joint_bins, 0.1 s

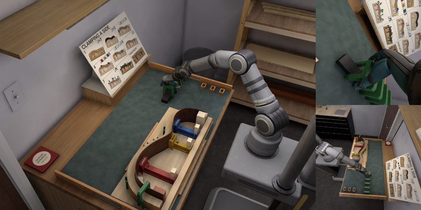R joints 29 42 12 88 -25 12 -6, 597 -196 83, 0 -26 -96, 100 0 0, 54, tips 12 -6 104, 13 84 105, 5 37 63. Torso joints 591. Base. Camera 125 910 1105, 31 -65 -69, -90 -44 1

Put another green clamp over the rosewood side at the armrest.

128 128 128 129 128 128 128 170 128 128 128 128 128 128 128 128 128 128 128 128 128
